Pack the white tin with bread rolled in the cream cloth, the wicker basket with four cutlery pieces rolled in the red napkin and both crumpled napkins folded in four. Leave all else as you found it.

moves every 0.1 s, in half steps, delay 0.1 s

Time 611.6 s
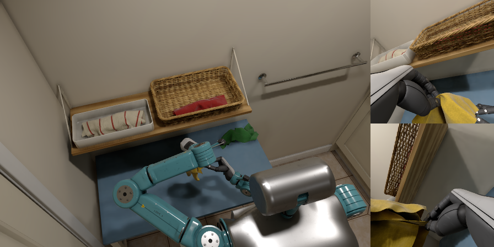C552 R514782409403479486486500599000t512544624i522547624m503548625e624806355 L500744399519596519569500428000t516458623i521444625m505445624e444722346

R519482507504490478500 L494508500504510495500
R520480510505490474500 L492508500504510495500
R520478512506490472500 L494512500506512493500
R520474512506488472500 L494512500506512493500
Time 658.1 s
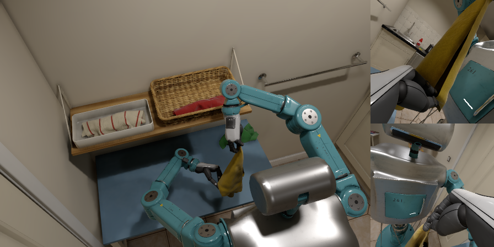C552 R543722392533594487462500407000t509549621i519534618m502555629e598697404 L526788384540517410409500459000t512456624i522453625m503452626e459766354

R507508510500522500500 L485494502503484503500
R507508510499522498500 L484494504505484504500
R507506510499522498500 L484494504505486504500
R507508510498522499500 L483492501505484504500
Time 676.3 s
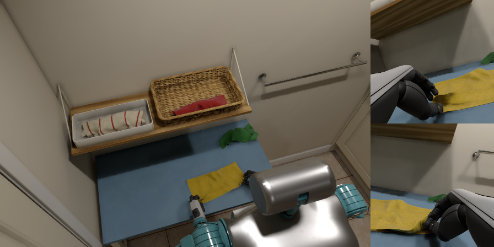C552 R566842415435570529494456590000t510550617i520540615m504566625e664793360 L505842388515575564556547432017t515469624i521437625m504437625e460787299

R508500494
Ri502560510
Rt520443506
Rt519443506
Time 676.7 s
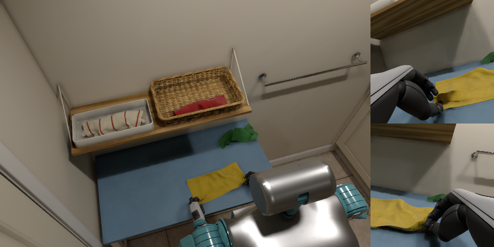C552 R567842414435570529494456590000t510549618i520538616m504566625e665793359 L505842386515575564557547432017t515469624i521437625m504437625e460787298

hold
Rt519444505
Ri503560509
hold
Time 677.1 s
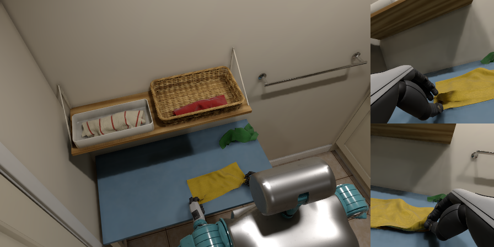C552 R567842414435570529494456590000t510549618i520538617m504566625e665793359 L505842386515575564557547432017t515469624i521437625m504437625e460787298

Rt517444505
hold
Rt516444505
hold
Rt515444505i503561509
hold
Rt514444506
Rt513445506
Rt512445506
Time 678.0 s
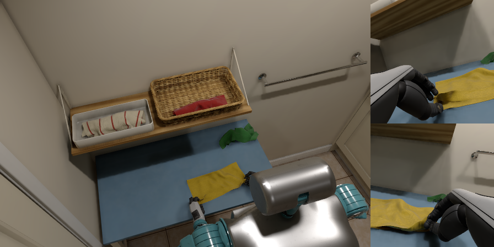C552 R567842414435570529494456590000t510549618i520538617m504566625e665793359 L505842386515575564557547432017t515469624i521437625m504437625e460787298

hold
Rt513444506
Rt514444506
Rt515444506
Rt517444506
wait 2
Rt518444506
Rt519444505
Rt520444505
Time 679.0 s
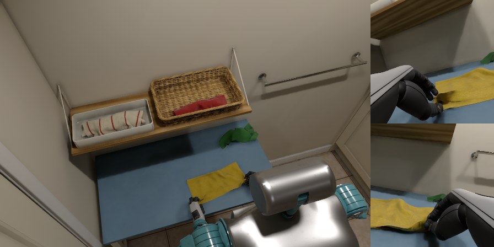C552 R567842414435570529494456590000t510549618i520538617m504566625e665793359 L505842386515575564557547432017t515469624i521437625m504437625e460787298

Rt521444505
Rt522444505
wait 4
Rt523444505
hold
hold
Rt521444505
hold
Rt522444505
Rt522447506i503557510m500497500
R500498500t522442504i503562508m500502500 L496498505489502503500
Rt523447506i503557510m500497500 L494498513474508505500
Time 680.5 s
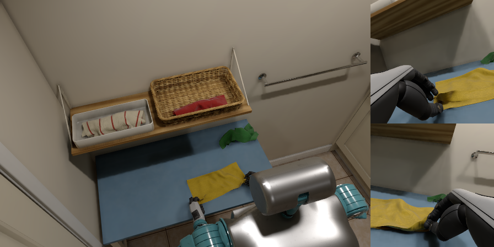C552 R567842414435570529494456590000t510549618i520538617m504565626e665793360 L505842386515576564556546431017t515469624i521437625m504437625e459787298

R500498500t523442504i503561509m500503500 L495496517467510507500
R500498500t521447506i503557510m500497500 L496496515467510507500
Rt521442504i503561508m500503500 L496496515469510506500
R500498500t525447505i503557510m500498500 L496498513472510505500
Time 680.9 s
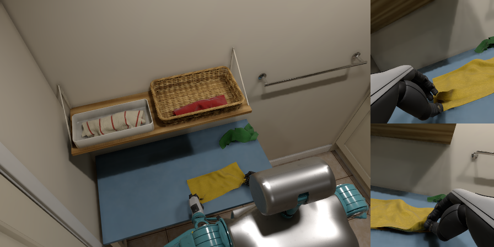C552 R567841414435570529494456590000t510549618i520538617m504565626e665793360 L504842389515589544549532419017t515469624i521437625m504437625e455783304

R500496500t525442503i503561508m500503499 L497498512474508503500
Rt525447505i503557510m500497500 L499498510478506504500e488488534
Rt524442503i502561508m500503500 L498498508482504503500
R500498500t523437501i502567506m500508500 L498500506487504503500
